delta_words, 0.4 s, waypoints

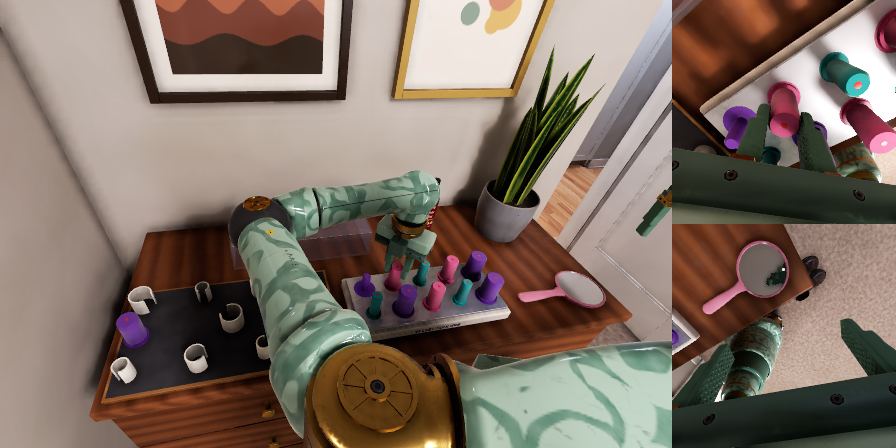R 684 388 484, 0 100 0, 99 0 -10, 110. L 167 546 503, 0 100 0, 84 0 -55, 29. Base. Camera 638, 4 64 77, 100 -6 0

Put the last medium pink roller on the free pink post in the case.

R right 0 L up 2 tipaway 0 open 13 B500500500
